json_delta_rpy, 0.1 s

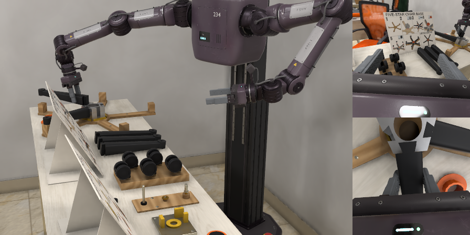R 409 -626 95, -11 19 -98, 87 50 0, 41. L 379 241 279, 61 -78 -15, -79 -61 -2, 110. Base. Camera 1559 1368 735, -64 -71 -31, -74 67 0

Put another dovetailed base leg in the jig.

{"right": {"position": {"x": 0.1, "y": 0.4, "z": -2.0}, "grip": 0.26}}
